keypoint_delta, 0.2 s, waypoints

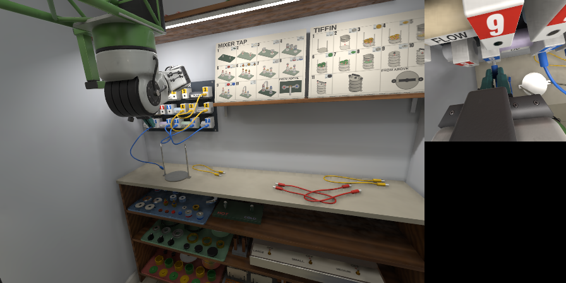R -392 182 1186, 20 82 54, 94 0 -35, 13. Base. Camera 476, -2 26 97, 100 7 0

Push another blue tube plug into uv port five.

R508500512512499497487499506 B501499500
